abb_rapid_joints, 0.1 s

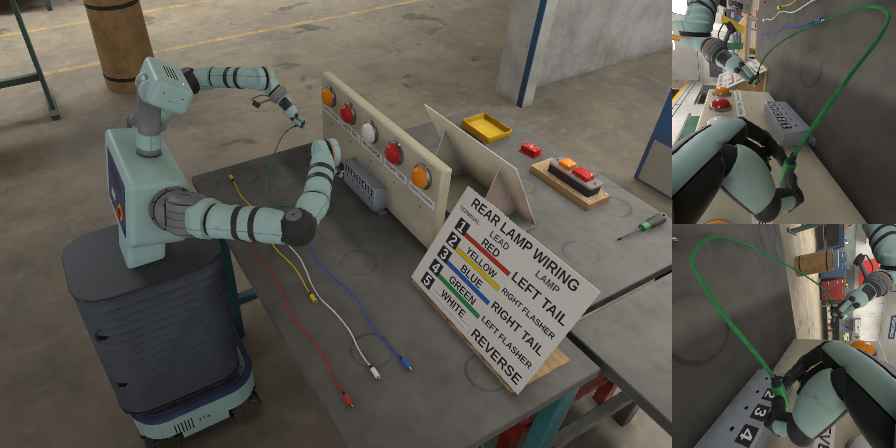R joints 89 73 -62 106 110 -56 -32, 588 -149 133, 57 -3 -82, 0 100 -4, 3, tips 14 27 90, 15 48 92, 6 38 53. L joints 89 70 -58 101 114 -58 -35, 604 143 155, 57 -1 -82, 1 100 0, 2, tips 14 -28 91, 16 -47 92, 5 -38 54. Torso joints 168. Base. Camera -70 -1349 1089, 36 67 -65, 88 -48 -1
T_ROB_R: MoveAbsJ [89.4,72.8,-62.1,106.3,109.5,-55.5,-32.4], vmax, fine, tool0;
T_ROB_R: g_MoveTo 2.5;
T_ROB_R: Set_thumb [14.2,27.5,90.5];
T_ROB_R: Set_index [15.4,47.5,91.7];
T_ROB_R: Set_middle [5.8,37.7,52.7];
T_ROB_L: MoveAbsJ [89.3,69.8,-58.2,100.9,113.6,-58.5,-34.9], vmax, fine, tool0;
T_ROB_L: g_MoveTo 2.2;
T_ROB_L: Set_thumb [14.3,-27.6,90.7];
T_ROB_L: Set_index [16.1,-47.4,91.9];
T_ROB_L: Set_middle [5.1,-37.6,53.7];
Set_torso [167.7];
Set_base [0.0,0.0,0.0];

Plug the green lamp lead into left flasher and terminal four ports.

T_ROB_R: MoveAbsJ [84.3,70.8,-62.7,104.5,105.1,-51.3,-35.9], vmax, fine, tool0;
T_ROB_R: g_MoveTo 0.0;
T_ROB_R: Set_thumb [14.7,31.9,88.4];
T_ROB_R: Set_index [16.1,42.9,89.1];
T_ROB_R: Set_middle [5.8,37.2,52.9];
T_ROB_L: MoveAbsJ [88.3,65.4,-58.2,93.6,113.7,-58.5,-39.9], vmax, fine, tool0;
T_ROB_L: g_MoveTo 0.0;
T_ROB_L: Set_thumb [14.3,-33.6,87.8];
T_ROB_L: Set_index [17.1,-41.4,87.9];
T_ROB_L: Set_middle [5.1,-37.6,52.7];
